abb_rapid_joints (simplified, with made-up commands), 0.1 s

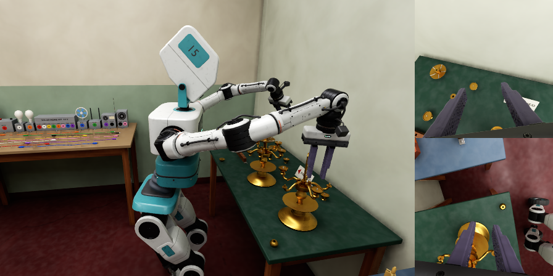R joints 115 35 -97 52 106 -107 -64, 569 -311 356, 0 8 -100, -99 11 1, 32. L joints 116 43 -98 80 69 -90 -109, 641 376 380, 50 39 -77, 62 -79 0, 68. Torso joints 303. Base. Camera 236 -1053 741, -5 94 -34, 100 6 2
T_ROB_R: MoveAbsJ [114.8,34.6,-97.1,52.2,106.4,-106.6,-64.1], v10, fine, tool0;
T_ROB_R: g_MoveTo 32.1;
T_ROB_L: MoveAbsJ [115.7,42.8,-98.3,79.8,68.9,-90.5,-108.8], v10, fine, tool0;
T_ROB_L: g_MoveTo 67.6;
Set_torso [303.2];
Set_base [0.0,0.0,0.0];

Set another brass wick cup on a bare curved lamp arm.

T_ROB_L: MoveAbsJ [114.6,47.7,-100.1,81.3,66.6,-90.3,-106.1], v400, fine, tool0;
T_ROB_L: g_MoveTo 68.2;
